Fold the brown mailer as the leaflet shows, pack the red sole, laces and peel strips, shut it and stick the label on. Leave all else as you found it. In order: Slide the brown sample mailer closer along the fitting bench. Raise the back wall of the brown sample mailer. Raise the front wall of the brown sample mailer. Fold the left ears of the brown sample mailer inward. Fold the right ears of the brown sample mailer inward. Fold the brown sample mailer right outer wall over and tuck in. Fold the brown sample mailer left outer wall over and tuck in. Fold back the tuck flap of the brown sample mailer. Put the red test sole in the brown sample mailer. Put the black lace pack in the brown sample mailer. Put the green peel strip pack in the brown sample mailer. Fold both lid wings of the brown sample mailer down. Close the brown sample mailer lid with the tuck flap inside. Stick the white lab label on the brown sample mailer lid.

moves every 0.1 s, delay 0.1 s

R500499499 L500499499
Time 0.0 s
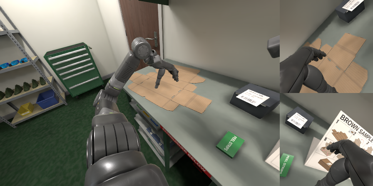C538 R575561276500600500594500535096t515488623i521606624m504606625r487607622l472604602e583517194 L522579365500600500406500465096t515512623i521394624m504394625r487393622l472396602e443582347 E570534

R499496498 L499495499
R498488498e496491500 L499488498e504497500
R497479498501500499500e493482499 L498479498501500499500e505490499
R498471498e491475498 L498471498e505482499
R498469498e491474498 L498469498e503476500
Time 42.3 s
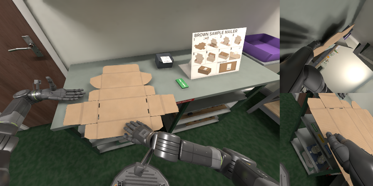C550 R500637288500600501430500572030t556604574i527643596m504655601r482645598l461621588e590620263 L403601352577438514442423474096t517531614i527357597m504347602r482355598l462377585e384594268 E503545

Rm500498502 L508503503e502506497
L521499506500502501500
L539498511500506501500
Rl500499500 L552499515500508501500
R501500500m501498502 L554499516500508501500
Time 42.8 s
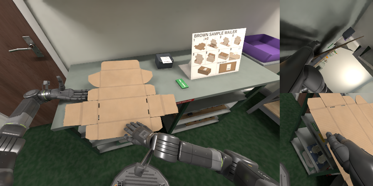C549 R500639288500600501430500572030t556604574i527643596m504654601r482645598l461620589e590620262 L418602357578438512441422480096t517531614i527357597m504347602r482355598l462377585e388598270 E503545

L554498516500507501500
R500499499m500498503l499504495 L549498514500507501500
R500495499m500498503 L533499508
R500490500 L514499504
R500487500 L503499500
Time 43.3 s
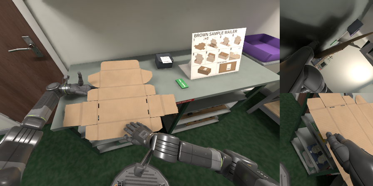C550 R500637288500600500430500572029t556604574i527643596m505652604r482645598l461620589e589620263 L434602362579439506440422484096t517531614i527357597m504347602r482355598l462377585e395600277 E503545

R500484501m500500499
R498476512m500501498
R496468526 Ll500501501
R492473540 Ll500501502
R489483549 Ll500500501
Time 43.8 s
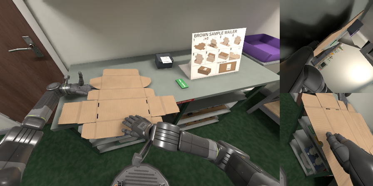C549 R497626299500600500430500572029t556604574i527643596m505653602r482645598l461621588e583617273 L434602362579439506440422484096t517531614i527357597m504347602r482355598l462377586e395601277 E503545

R487491553m500501500 Ll500499500
R488494550e487485524 Ll500499498
R492503533 Ll499498497
R498513515m499500500 Ll499497496
R500519502m500501498 Ll499497496
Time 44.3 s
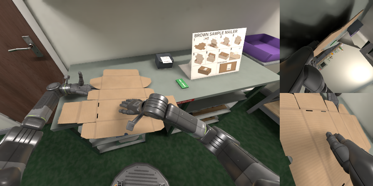C550 R493627316500600500430501572030t556604574i527643596m504654602r482645598l461621588e579612280 L434602362579439506440422484096t517531614i527357597m504347602r482355598l461376584e395601277 E503545

R501520500 Ll499497496
R501521500 Ll499497496
R501521501m500497503 Ll499497496
R501516500m500497504 Ll498498496
Rm499494507 Li500500501l497500498
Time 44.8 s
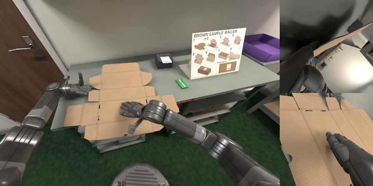C549 R492634317498600503430496572032t556604574i527643596m505658596r482647595l461621588e581615277 L434602362579439506440421483096t517531614i527357597m504347602r482355597l461371576e395601277 E503545

Ri500501500m499493509r500497503 Li499502503r501500500l497504505
Rm499492510 Ll498508511
Ri500499502m499492510 Lr501501502l498507509
Ri500499501m499491511r500497504 Li500500499l500507509
Rm500492509 Li501498498r500501500l502508510
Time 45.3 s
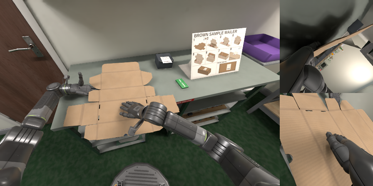C549 R492634317497600505430494572032t556604574i527644597m504658596r482647595l461621588e581615276 L434602362579439505441421483096t517531614i526359599m504347602r483355598l459375581e395600277 E503545

Rm500491510r501496504 Lr499499499l503506508
Rm500491511 L502497498502500500500r499499499l504505507
Rm500489513r501496505 L503497493509500500500l505506507
Rm500488514l500499500 L503497489516500501500i500500499r500500499l505507508
Rm500489513r501496505 L503497487520499501500r500499498l503507508
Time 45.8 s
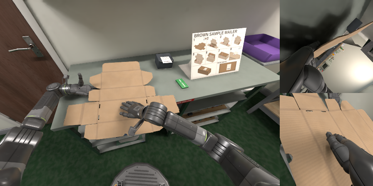C549 R492634317496600505430494572032t556604574i527644597m504657597r482646596l461621588e581615276 L434602359580440498442423475096t517531614i527357597m504347602r482355597l464377586e395601276 E503545

Rm500488514r501495505 L504495486521500501500i500499498r500498497l500506506e496504491
Rm500486515r501496504l499504495 L504494485521501501500i500500499r500496495l497503503
Rm500485515r501495505 L504492483520503502500i499501501l495500499
L503491481520504502500i499502502l493498496
Rm500485515 L503491480520505503500i499503505r500500499l494498496
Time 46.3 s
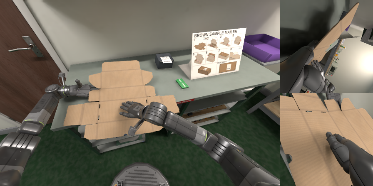C549 R492633317496600505430494571031t556604574i527644597m504656599r482644598l461620589e581615276 L435601351582448476443434451096t517531614i526356595m504347602r482352594l460378586e393603272 E503545

Rm500485515r501495505 L503490480520506503500i500504505l497496494
L504492480520506504500i500504505l502498498
Rm500485515 L504494479520506505500i501505505r499496495l504500501
Rm500484515r501495505 L505496479520506506500i501503503l504501503
Rm500484515 L504497478520506506500i502501502
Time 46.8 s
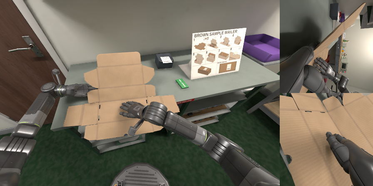C549 R492634317496600505430494571030t556604574i527644597m505654601r483642599l461621588e581615276 L437599340582468453443450435096t517531614i526359599m504347602r482352593l461376584e391603269 E503545

Rm500484515 L504498478520506506500i502499500r500498497l502501501
Rm499485514 L504499478520506507500i503498498r500500501
Rm499485514r500498503 L505500479520506507500i502498497
Rr500499502 L505501479520505507500i502496495r500501502
R504507499m498486513r500500501 L505504479520504507500i500496495r501503504e490498483
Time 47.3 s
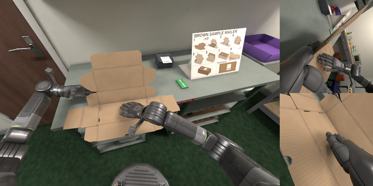C549 R492634317497600504430495571029t556604574i527644597m506652603r483641602l460621588e581615276 L438600330580493440442465426096t517531614i528355596m504347602r482352594l462377585e387603263 E503545

Rr499501499 L505506479521503506500i499496495e489498481
Rm498487512 L505508479521502506500i498496494r500500499e491500480
Rm497488511r499503497 L504509479521503506500i498497495r500496495
Rm497489511r500503497 L503511481520504507500
Rm496489511r500502497 L500513484518507507500i500501501r499496495
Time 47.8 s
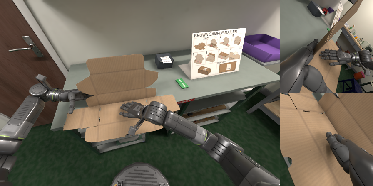C549 R492634317497600504430495571029t556604574i527644597m506652604r482644599l460621588e581615276 L439605321577522440441486420096t517531614i526350588m504347602r482352594l462377585e383603254 E503545

Rm496489510 L498515486517510507500i501502503
L497516488517511507500i502503504r500501500
Rm496489510 L497517490517511507500i503501502r500501501
Rm496490510 L497518491517511507500i502500500
L498512494511507505500i500498497r500498497
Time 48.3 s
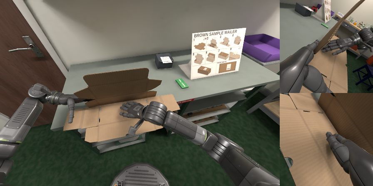C549 R492634317497600504430495571029t556604574i527644597m505652603r483644597l460621588e581615276 L436614315563548438430501429096t517531614i530352591m505346600r482354597l462377585e383603253 E503545

L501500500499500500500i497499499m500502502
Rm496490510l500499500 L504489506488494496500i495500501m499504505
L505484509483491494500i493501502m499506507
Rm496490510 L505483511482490494500i495503504m500506507
Rm497490509l499504495 L505483512482490494500i500504505m502506507
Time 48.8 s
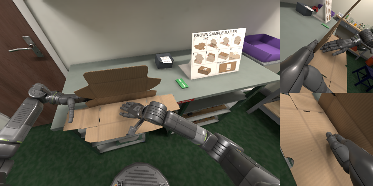C549 R492634317497600504430495571030t556604574i527644597m504653602r483644597l461618591e581615276 L438610317570536438435494424096t517531614i523352591m503348604r482354596l462377585e383603253 E503545

L505485514482491494500i503503504m503504504
L503486516481493494500i504503503m505500501
L501487518480495494500m505496496
Rm497490510 L500489520480497494500m503493492
L498490520481498494500m498497495
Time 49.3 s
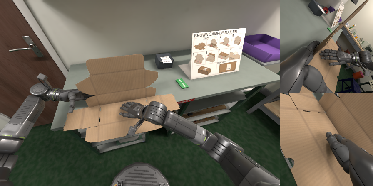C549 R492634317497600504430496571030t556604574i527644597m504653602r483644597l460620588e581615276 L438603325579509439442475422096t517531614i527357597m508347603r482354596l462377585e385603259 E503545

L495492520481498494500m497498497
L490495520481498495500m497498497
L484499520480497495500m498496494
L478502519480496496500
Rm497490511 L473504518480495496500
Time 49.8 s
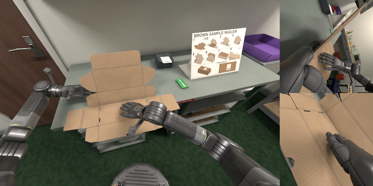C549 R492634317497600504430496571030t556604574i527644597m504653601r483644597l460621588e581615276 L431600335581479445442455432096t517531614i527357596m504346602r482354596l462377585e388601267 E503545

L476503514484496497500i500500501
L486501508491498498500
Rm497490510
Rm497489511 Lm500497496
hold
Rm498490510 Li500499498
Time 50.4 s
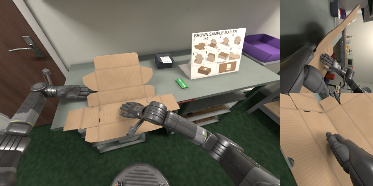C549 R492634317497600504430495571030t556604574i527644597m504653602r483644597l460621588e581615276 L425600338582471450443449436096t517531614i527357597m504345600r482354596l462377585e388599270 E503545

Li501497496m500498498
L501500501
Li500501500m500500499r500498497
Rm497490509 Li500502503m500502502
Lm500503503
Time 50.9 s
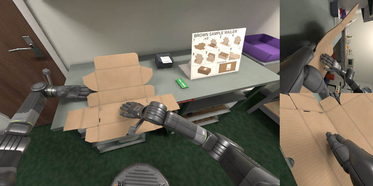C549 R492634317497600504430495571030t556604574i527644597m504653602r483644597l460621588e581615276 L425601339582471450443449436096t517531614i527355595m504344599r482354596l462377585e389599270 E503545

Rm497491508 L501499501i500501502
Li499501500
Rm497490509 L499499500i500496495
Rm497489510 L481500499498499499500i500497496
Rm497490510 L460500498496499498500i500501500
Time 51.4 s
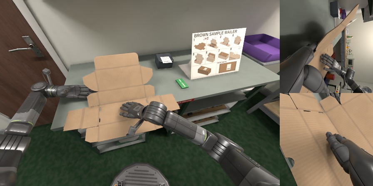C549 R492634317497600504430496571030t556604574i527644597m504653601r483644597l460621588e581615276 L425601339582471450443449436096t517531614i527354594m504347602r482354597l462377585e388599271 E503545

Rm497491509l500499500 L449500493498499499500i500501501
L453501486501500501500
Rm498491510 L472502476508501505500i501496495
Rl499504495 L492503468514502507500e479498466
L506503463517503509500i500498497
